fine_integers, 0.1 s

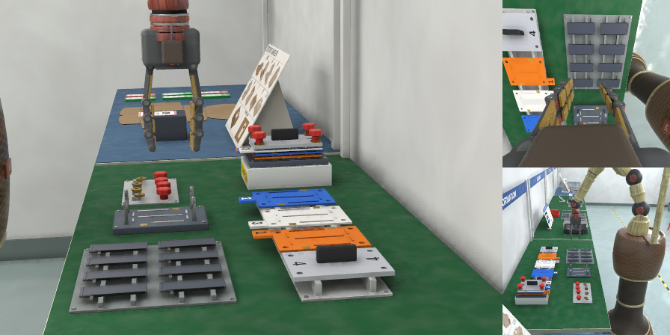R 505 -191 1019, -1 0 -100, -100 -4 1, 57. Base. Camera 469 -1563 1277, 12 97 -22, 99 -12 -2
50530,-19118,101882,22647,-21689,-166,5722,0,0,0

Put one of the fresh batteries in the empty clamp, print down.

51652,-16891,97313,17685,-25993,-91,5043,9,3,1
